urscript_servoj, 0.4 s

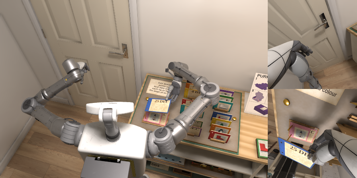R joints 78 57 -81 85 133 -102 72, 516 -231 182, -91 40 -13, 5 -19 -98, 0, tips 17 42 133, 24 57 135, 6 56 135, -11 57 129. L joints 39 68 -18 131 60 -94 55, 585 336 290, 0 0 -100, -100 0 0, 104, tips 9 10 133, 25 -112 135, 7 -113 135, -11 -113 131. Torso joints 716. Base. Camera -467 -243 1523, 61 14 -78, 15 -99 -6
servoj([1.3572, 0.9969, -1.4185, 1.4894, 2.3154, -1.7815, 1.2578]) # right
rq_move(255) # right
set_thumb([0.017, 0.042, 0.133]) # right
set_index([0.024, 0.057, 0.135]) # right
set_middle([0.006, 0.056, 0.135]) # right
set_ring([-0.011, 0.057, 0.129]) # right
servoj([0.6866, 1.1933, -0.3226, 2.2802, 1.0455, -1.6427, 0.9558]) # left
rq_move(0) # left
set_thumb([0.009, 0.010, 0.133]) # left
set_index([0.025, -0.112, 0.135]) # left
set_middle([0.007, -0.113, 0.135]) # left
set_ring([-0.011, -0.113, 0.131]) # left
set_torso([0.716])
set_base([0.000, 0.000, 0.0000])

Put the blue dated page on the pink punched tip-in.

servoj([1.2858, 0.9108, -1.4329, 1.3843, 2.3046, -1.7950, 1.2249]) # right
set_thumb([0.021, 0.061, 0.126]) # right
set_index([0.023, 0.047, 0.131]) # right
set_middle([0.006, 0.050, 0.132]) # right
servoj([0.6850, 1.1942, -0.3207, 2.2819, 1.0469, -1.6423, 0.9565]) # left
